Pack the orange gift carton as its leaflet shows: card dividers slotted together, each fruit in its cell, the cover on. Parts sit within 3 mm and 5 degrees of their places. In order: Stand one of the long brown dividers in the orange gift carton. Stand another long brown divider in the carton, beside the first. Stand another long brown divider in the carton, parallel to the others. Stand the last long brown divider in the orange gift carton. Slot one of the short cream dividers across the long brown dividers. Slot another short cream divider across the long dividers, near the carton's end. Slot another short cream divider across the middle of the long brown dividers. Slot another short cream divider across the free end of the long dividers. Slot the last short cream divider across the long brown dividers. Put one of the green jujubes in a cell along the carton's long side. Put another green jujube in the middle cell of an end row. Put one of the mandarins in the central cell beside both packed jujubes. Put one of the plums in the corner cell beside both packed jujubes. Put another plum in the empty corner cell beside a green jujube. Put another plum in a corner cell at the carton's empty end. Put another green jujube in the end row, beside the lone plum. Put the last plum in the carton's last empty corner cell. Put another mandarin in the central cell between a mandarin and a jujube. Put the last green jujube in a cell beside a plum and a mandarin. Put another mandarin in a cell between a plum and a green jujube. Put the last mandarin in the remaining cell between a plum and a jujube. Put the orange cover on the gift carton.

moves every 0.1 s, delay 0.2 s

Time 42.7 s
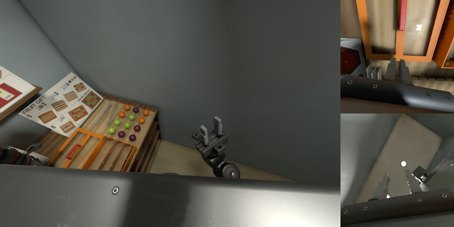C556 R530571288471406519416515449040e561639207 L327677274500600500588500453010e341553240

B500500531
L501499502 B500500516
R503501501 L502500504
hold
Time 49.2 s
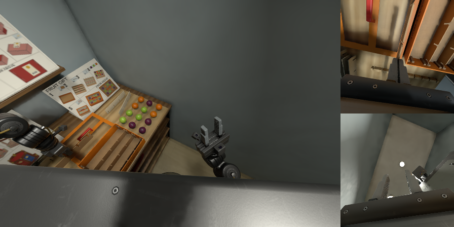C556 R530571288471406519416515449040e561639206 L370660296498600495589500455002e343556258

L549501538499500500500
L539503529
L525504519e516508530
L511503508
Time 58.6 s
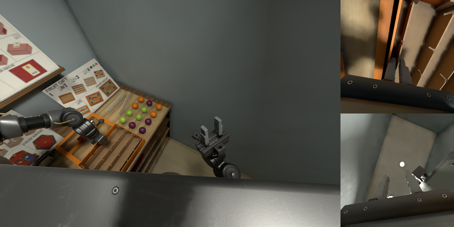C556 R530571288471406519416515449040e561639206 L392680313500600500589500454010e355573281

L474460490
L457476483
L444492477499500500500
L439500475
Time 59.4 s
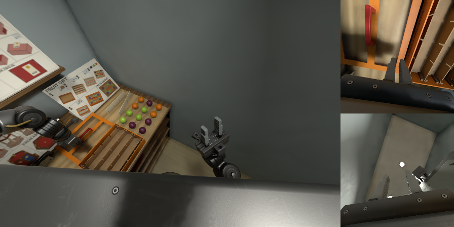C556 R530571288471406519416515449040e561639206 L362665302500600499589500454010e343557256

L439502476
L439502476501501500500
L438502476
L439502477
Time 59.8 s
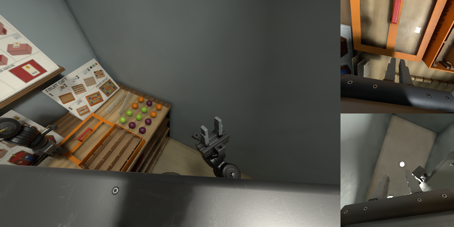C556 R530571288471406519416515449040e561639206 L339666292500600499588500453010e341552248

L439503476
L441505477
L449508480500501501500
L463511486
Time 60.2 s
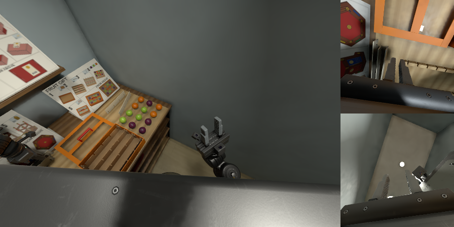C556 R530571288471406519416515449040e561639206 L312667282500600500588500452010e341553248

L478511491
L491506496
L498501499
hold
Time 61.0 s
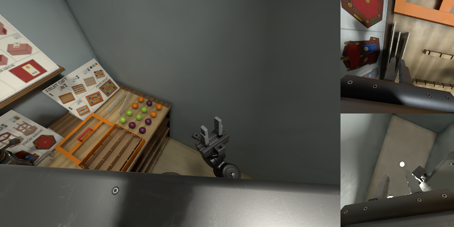C556 R530571288471406519416515449040e561639206 L301671278499600500587500451010e342558252

L497511477
L496517469500499499500
L496520472500499499500
L498523482
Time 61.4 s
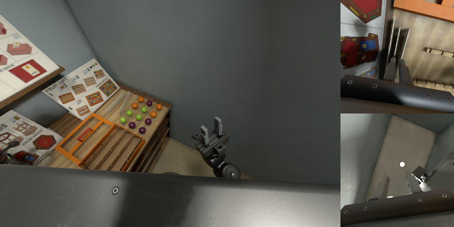C556 R530571288471406519416515449040e561639206 L301673272500600500587500451010e342559250

L500523492
L501516499
hold
hold
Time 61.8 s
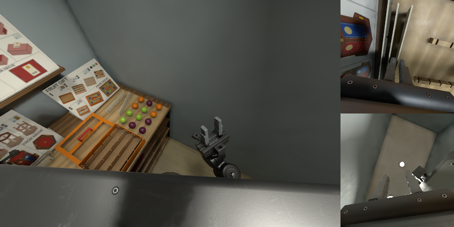C556 R530571288471406519416515449040e561639206 L300683266501600499588499452010e344566251

L500499500
hold
L500500501500500500490
hold
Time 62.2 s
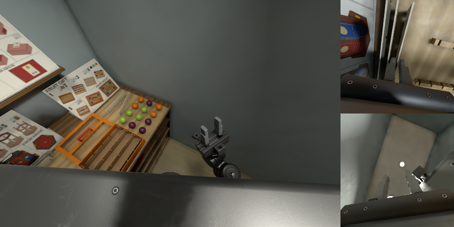C556 R530571288471406519416515449040e561639206 L300683266500600500588499452010e343566252

hold
hold
L500492500
L500479500
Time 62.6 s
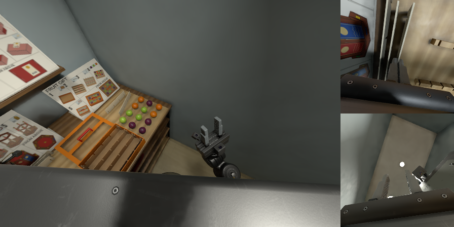C556 R530571288471406519416515449040e561639206 L300683266501600500588499452002e344566252

L502461500
L507448501500501500500
L522449502500506500500
L541461505500513500500
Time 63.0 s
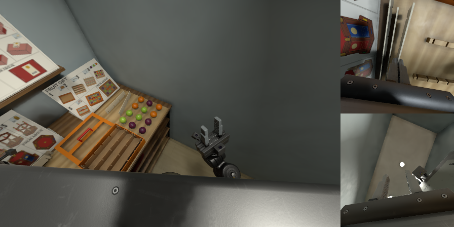C556 R530571288471406519416515449040e561639206 L301668266500600500587500451002e342554246

L557479508500520500500
L563491510500526500500
L564498510500529501500
L563500509500531501500
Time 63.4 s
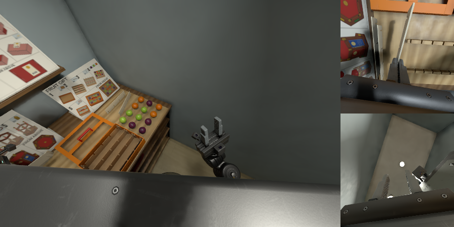C556 R530571288472406519416515449040e561639206 L322660269498600500570501429002e341540237

L563500509500530501500
L563500509500530501500e499505501
L564500509500530501500
L563500510499531501500
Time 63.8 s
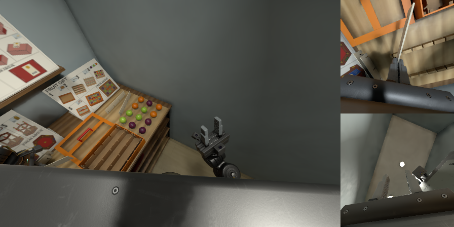C556 R530571288472406519416515449040e561639206 L344660272497600501541502409002e341539236

L563501508499531501500
L562500509499530502500
L563500509499530502500
L563500509499530502500
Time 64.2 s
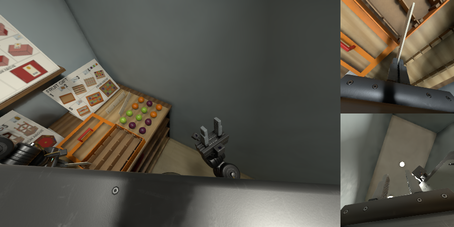C556 R530572288471406519416515449040e561639206 L368661276495600502500502400002e341547243

L564501509499528501500
L564502509498525502500
L557503509499519502500
L544504508500511501500e526541554
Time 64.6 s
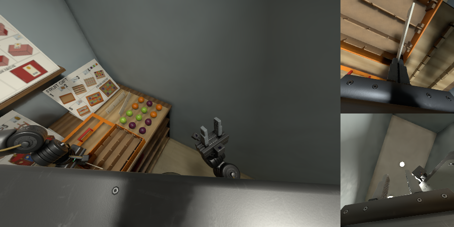C556 R530572288471406519416515449040e561639206 L393661279494600503463500407002e345564260

L528504505e520523538
L513502502
hold
hold
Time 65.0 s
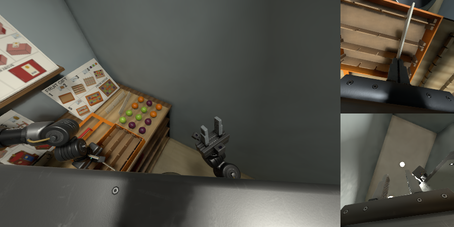C556 R530571288472406519416515449040e561639206 L405661282493600503454500411002e352574275

hold
hold
hold
L501505500500501501500
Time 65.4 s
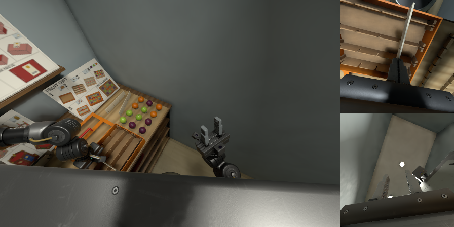C556 R530571288471406519416515449040e561639206 L405661282494600503455500411002e352574275

L500510500
L500511500e504503503
L500509501e502499503
L503505500e503499506
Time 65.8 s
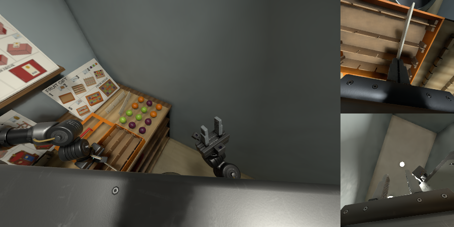C556 R530571288471406519416515449040e561639206 L405665282493600503454500411002e353576276

L504504498e502500505
L503505498498500497500
L500508499496500494500
L499512500497500494500
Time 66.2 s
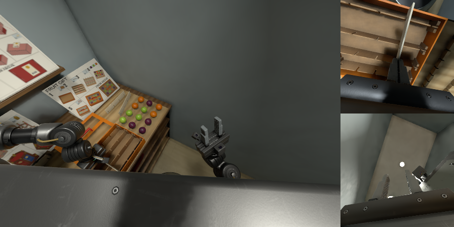C556 R530571288472406519416515449040e561639206 L406666281493600503454499411002e353575277

L498514501499500496500
L499521501500500498500
L499526501
L500529500
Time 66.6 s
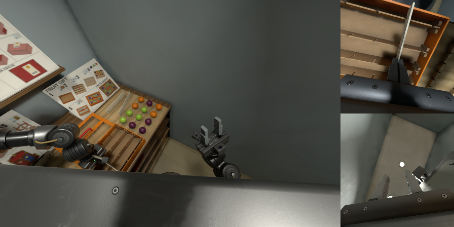C556 R530571288471406519416515449040e561639206 L406672282499600500454499411002e351575272

L499526500
L500517500
hold
L500501500
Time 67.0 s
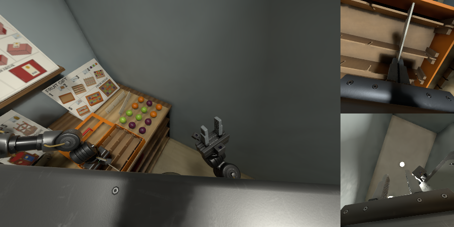C556 R530571288471406519416515449040e561639206 L406682282500600500454500411002e352580271

hold
hold
L500500500
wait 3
L500500500500500500510
L500500500500500500508
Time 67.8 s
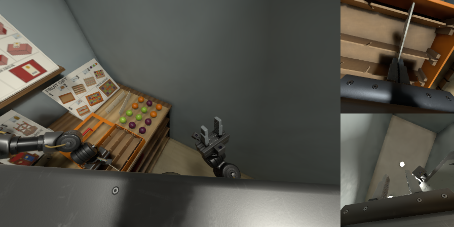C556 R530571288471406519416515449040e561639206 L405682282500600500454500411002e352579271

hold
hold
L500494500
L500481500
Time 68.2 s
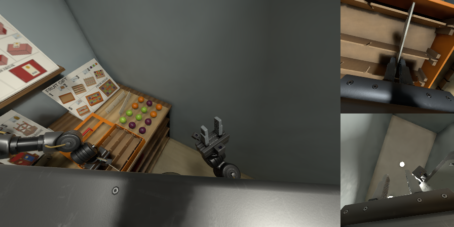C556 R530571288471406519416515449040e561639206 L405682282500600500454500411010e352579271

L493468500500498500500
L475464499500493500500
L455469499500486501500
L439481498500477500500
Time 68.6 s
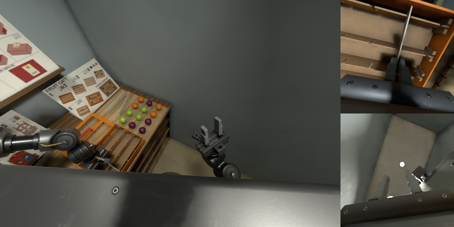C556 R530571288472406519416515449040e561639206 L404674282500600500455500411010e349572268

L433492498500471500500
L431499498500469500500
L432500499500468500500
L431500499500468500500
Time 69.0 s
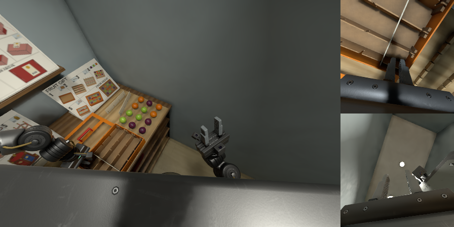C556 R530571288471406519416515449040e561639206 L378667281500600500490500401010e342556252

L432499499500468501500
L431499498500468501500
L432499498500468501500
L432500498500468500500
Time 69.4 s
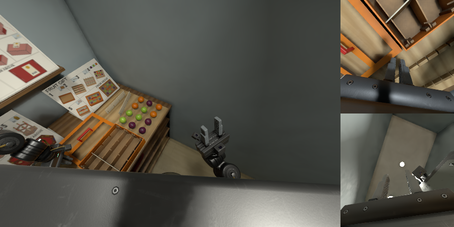C556 R530571288471406519416515449040e561639206 L354667281500600499528499404010e341549244

L433500499501468501500
L433500499501468501500
L433500499500470501500
L432501499500472500500
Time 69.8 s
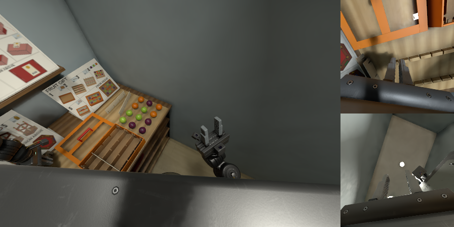C556 R530571288471406519416515449040e561639206 L328667280500600499566500425010e341549244

L437504499500478501500
L451509499500486501500
L468512499
L485508500
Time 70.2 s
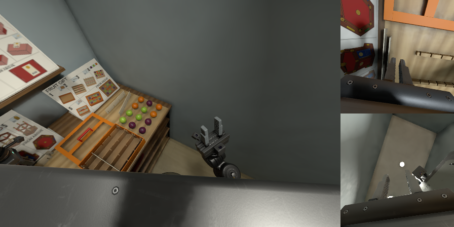C556 R530571288471406519416515449040e561639206 L303668279500600500587499451010e343559252

hold
L500500500500500501500
hold
L500500500
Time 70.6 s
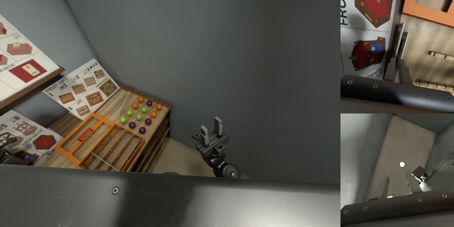C556 R530571288471406519416515449040e561639206 L297671279500600499589500454010e344563255

L500500500
L498504491
L497509479
L495515471
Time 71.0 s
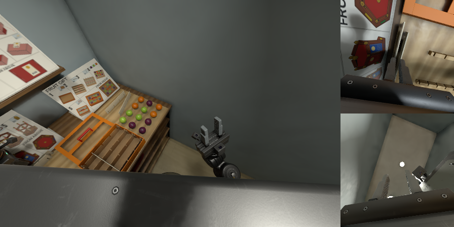C556 R530571288471406519416515449040e561639206 L297671279500600500589500454010e344563255

L495519471
L497522480
L499523491
L500517498
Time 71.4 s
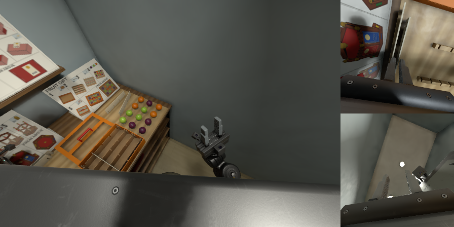C556 R530571288471406519416515449040e561639206 L295678268500600499589500454010e344567252

L500508500
hold
L501500500
hold
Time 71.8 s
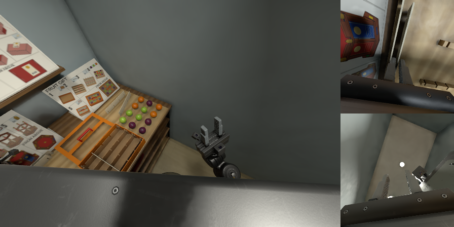C556 R530571288471406519416515449040e561639206 L295683267500600499589500454010e345572253

L500500501500500500490
hold
hold
hold
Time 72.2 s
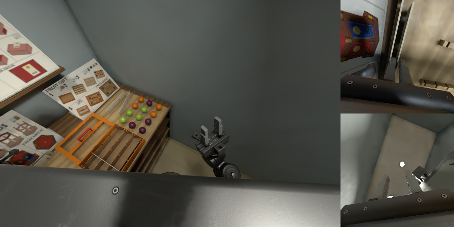C556 R530571288471406519416515449040e561639206 L295683268500600499589500454003e345572253

L500494499
L500482500
L502466500
L506450500500499500500
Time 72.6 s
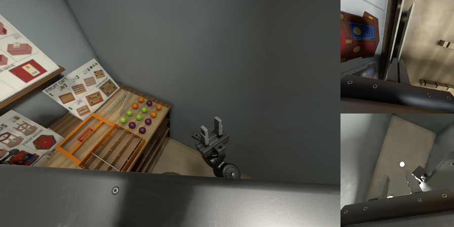C556 R530571288471406519416515449040e561639206 L295682268500600499589500454002e344569252

L518447500500495499500
L537457500500488499500
L553475500500480498500
L560489500499474498500
